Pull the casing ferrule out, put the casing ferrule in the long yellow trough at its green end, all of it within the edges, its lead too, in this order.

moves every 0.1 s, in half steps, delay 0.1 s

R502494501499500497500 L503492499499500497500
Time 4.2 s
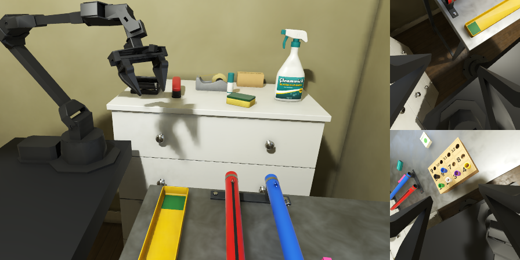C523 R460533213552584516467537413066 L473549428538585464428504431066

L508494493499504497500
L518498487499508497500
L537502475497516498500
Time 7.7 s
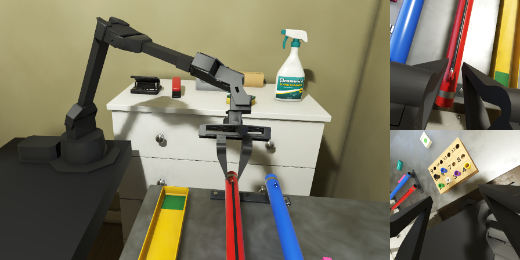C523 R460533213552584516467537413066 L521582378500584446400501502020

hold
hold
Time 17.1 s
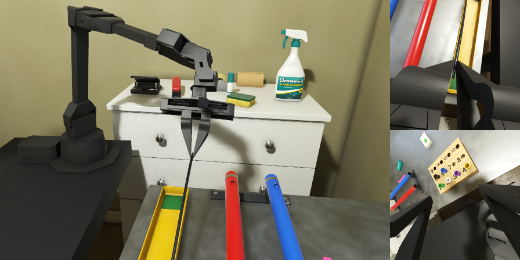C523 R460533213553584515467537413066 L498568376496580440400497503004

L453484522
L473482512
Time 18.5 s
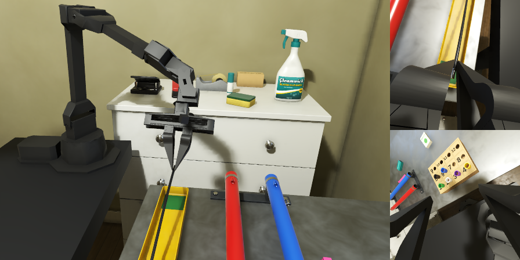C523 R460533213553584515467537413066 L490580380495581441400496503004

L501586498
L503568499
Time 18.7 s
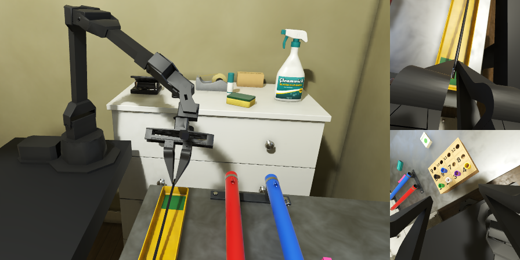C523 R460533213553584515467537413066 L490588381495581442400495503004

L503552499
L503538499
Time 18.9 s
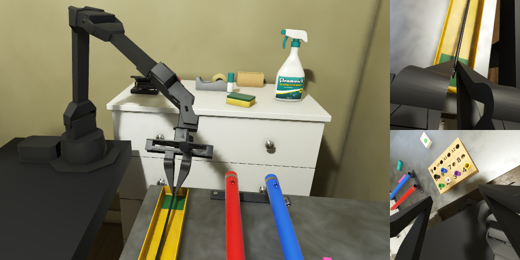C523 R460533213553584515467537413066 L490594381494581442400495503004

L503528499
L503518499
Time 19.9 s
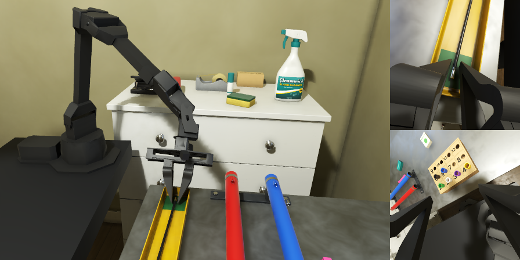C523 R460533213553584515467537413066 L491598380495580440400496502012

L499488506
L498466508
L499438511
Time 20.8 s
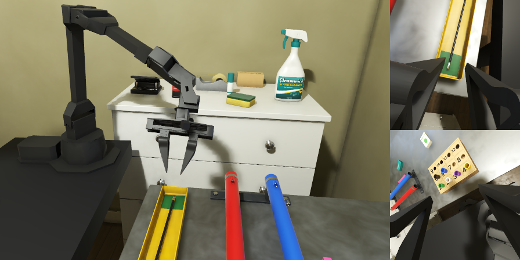C523 R460533213553584515467537413066 L490581386493581442400493502037

L508414534497500494503
L507430524
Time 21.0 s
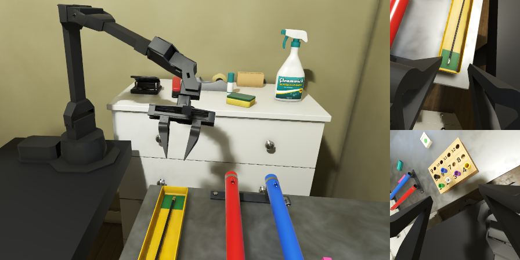C523 R460533213553584515467537413066 L491575390493581442400493502040

L506444515
hold
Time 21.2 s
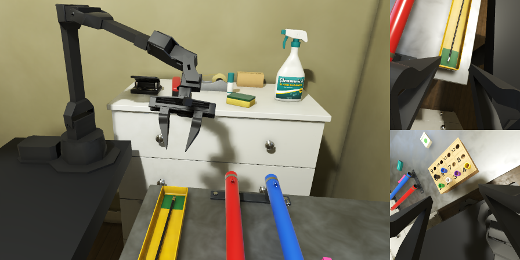C523 R460533213553584515467537413066 L491571392493581442400492502040

hold
hold
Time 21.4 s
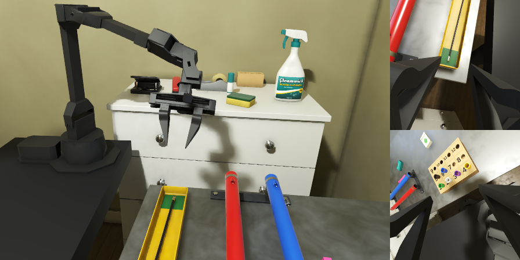C523 R460533213553584515467537413066 L491570393493581442400492502040

hold
L506472501
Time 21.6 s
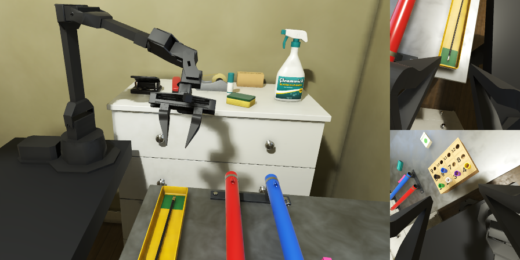C523 R460533213553584515467537413066 L491570393493581442400492502040

hold
hold
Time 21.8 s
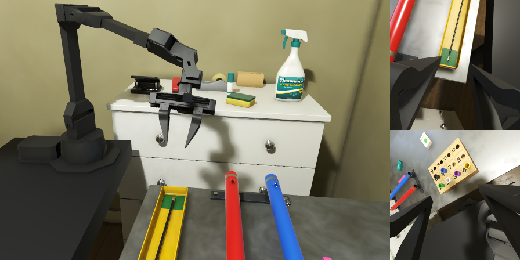C523 R460533213553584515467537413066 L491570393492581442400492502040

hold
hold
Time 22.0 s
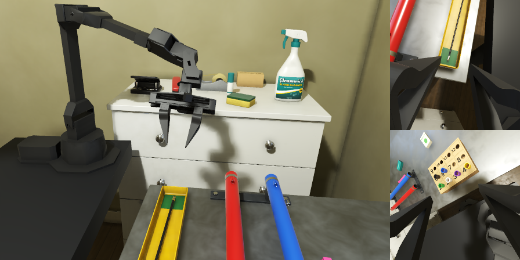C523 R460533213553584515467537413066 L491570393493581442400492502040

hold
hold
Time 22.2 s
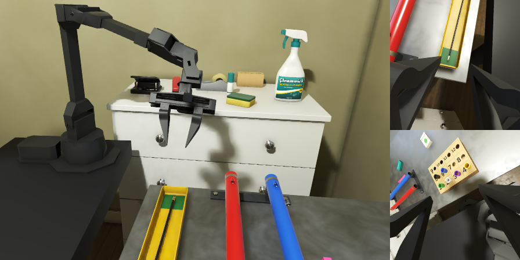C523 R460533213553584515467537413066 L491570393493581442400492502040

done
